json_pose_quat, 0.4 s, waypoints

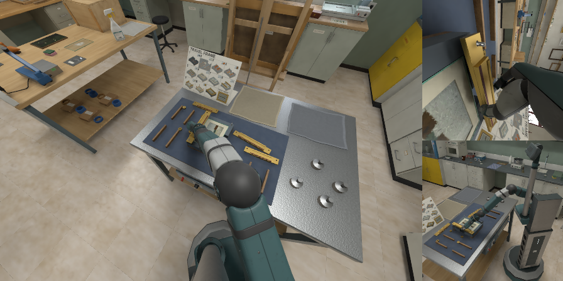R 2 770 92, 47 57 -68, -77 64 0, 19, tips 15 24 124, 15 70 125, 6 45 63. Base. Head 77 58. Camera -45 241 768, 12 52 -85, 97 -23 0
{"arm": {"position": [0.002, 0.770, 0.092], "rotation": [0.365, -0.391, 0.828, 0.170], "gripper": 0.019, "thumb": [0.015, 0.024, 0.124], "index": [0.015, 0.070, 0.125], "middle": [0.006, 0.045, 0.063]}, "base": [0.000, 0.000, 0.000], "head": [1.343, 1.012]}

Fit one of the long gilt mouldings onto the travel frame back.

{"arm": {"position": [0.002, 0.771, 0.091], "rotation": [0.364, -0.391, 0.828, 0.171], "gripper": 0.003, "thumb": [0.016, 0.033, 0.122], "index": [0.016, 0.060, 0.123]}, "base": [0.000, 0.000, 0.001], "head": [1.342, 1.012]}
